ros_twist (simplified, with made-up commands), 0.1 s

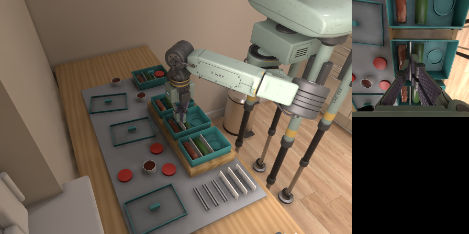R 599 31 97, 0 0 -100, -100 -1 0, 2. Base. Camera 897 640 715, -31 -67 -67, -90 43 0

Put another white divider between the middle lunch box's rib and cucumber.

twist: {linear: {x: 0.000, y: 0.000, z: -0.025}, angular: {x: 0.00, y: 0.00, z: 0.00}}
gripper: {position: 0.000}
cmd_vel: {linear: {x: 0.000, y: 0.000}, angular: {z: 0.00}}
